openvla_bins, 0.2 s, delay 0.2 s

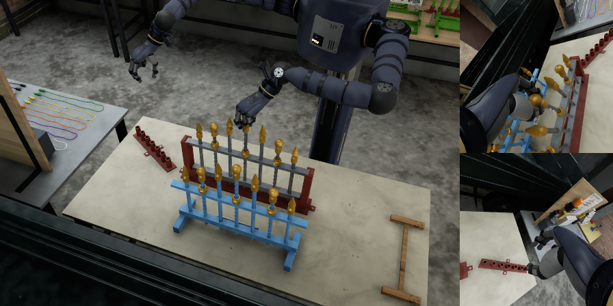R -314 -288 1454, 1 70 71, -93 28 -26, 40, tips 15 19 124, 24 74 125, 6 74 125, -10 41 66, -22 40 59. L 56 -101 1352, -4 72 69, 92 -24 30, 14, tips 15 -31 125, 24 -59 126, 6 -60 125, -10 -43 56, -22 -42 51. Base. Camera 1252, -1 -70 -71

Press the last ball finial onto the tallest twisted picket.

128 128 128 128 128 128 107 128 128 128 128 128 128 128 128 128 128 128 128 128 128 128 128 131 132 128 128 128 0 128 128 128 128 128 128 128 128 128 127 127 128 128 128 128 128 128 128
